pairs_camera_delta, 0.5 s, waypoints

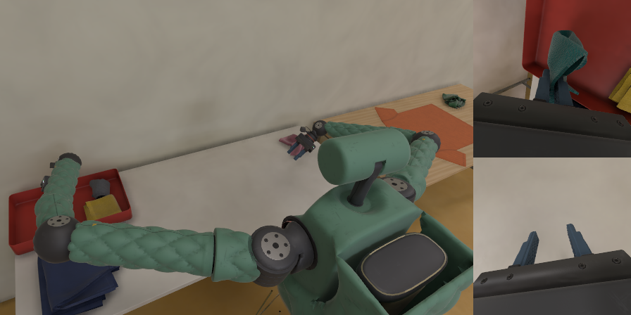R 311 -14 1723, -71 70 12, -48 -60 64, 50. L -767 187 1274, -55 78 30, 68 21 71, 9. Base. Camera 1990, 9 -76 -65

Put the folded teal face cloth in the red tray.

R: position x=+0 y=+0 z=+0 rotation rx=-0.1 ry=-0.1 rz=+0.1 | L: position x=+6 y=+34 z=+35 rotation rx=-1.7 ry=-2.2 rz=+3.0 grip=-3 | base forward=+0 left=+0 turn_left=+0.0
